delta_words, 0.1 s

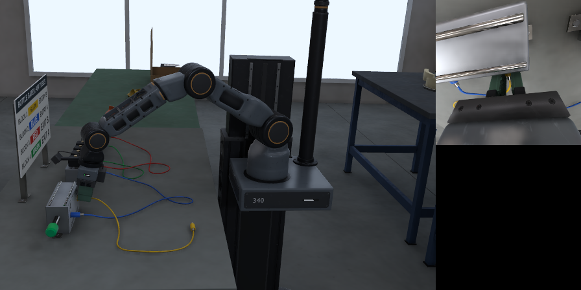R -368 644 1406, -18 98 -1, -8 -1 100, 13. Base. Camera 699, 1 32 95, 100 -4 0

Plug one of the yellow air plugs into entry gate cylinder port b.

R left 15 down 1 near 2 tipleft 1 close 12 B500500500
